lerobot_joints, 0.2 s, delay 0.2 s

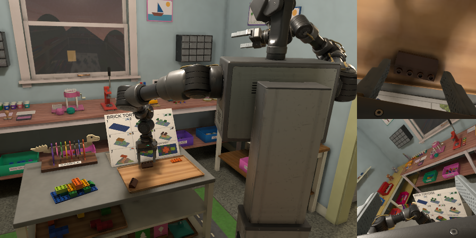R joints 99 24 -50 127 -65 -27 -21, 487 33 696, 55 82 -16, 71 -56 -43, 110. L joints 62 54 -94 73 -59 -8 129, 478 491 38, 0 0 -100, -36 93 0, 76. Torso joints 836. Base. Camera -878 341 738, 95 -2 -31, -1 -100 2
{"right_j1.pos": 99.2, "right_j2.pos": 24.5, "right_j3.pos": -50.2, "right_j4.pos": 126.6, "right_j5.pos": -64.5, "right_j6.pos": -26.8, "right_j7.pos": -21.3, "right_grip.pos": 100, "left_j1.pos": 61.5, "left_j2.pos": 54.0, "left_j3.pos": -94.0, "left_j4.pos": 73.4, "left_j5.pos": -59.0, "left_j6.pos": -8.2, "left_j7.pos": 129.1, "left_grip.pos": 69, "t1.pos": 836.2, "forward.pos": 0.0, "left.pos": 0.0, "turn_left.pos": 0.0}

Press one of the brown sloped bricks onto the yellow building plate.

{"right_j1.pos": 99.2, "right_j2.pos": 24.5, "right_j3.pos": -50.2, "right_j4.pos": 126.7, "right_j5.pos": -64.5, "right_j6.pos": -26.8, "right_j7.pos": -21.3, "right_grip.pos": 100, "left_j1.pos": 59.9, "left_j2.pos": 52.8, "left_j3.pos": -94.2, "left_j4.pos": 71.0, "left_j5.pos": -57.2, "left_j6.pos": -8.0, "left_j7.pos": 127.9, "left_grip.pos": 69, "t1.pos": 836.3, "forward.pos": 0.0, "left.pos": 0.0, "turn_left.pos": 0.0}
